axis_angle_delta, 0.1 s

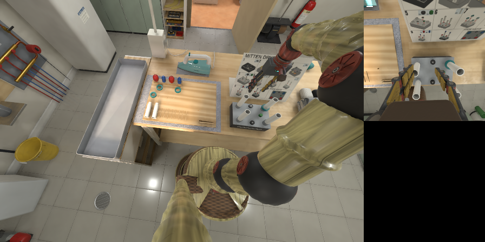R 494 -207 236, -1 -1 -100, -6 -100 1, 63. Base. Camera 33 193 797, 38 2 -92, 6 -100 0

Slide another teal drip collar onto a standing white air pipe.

position: 1.5 5.6 -0.7; rotation: 0.95 -0.30 0.02 0.6
base: 0.0 0.0 0.0
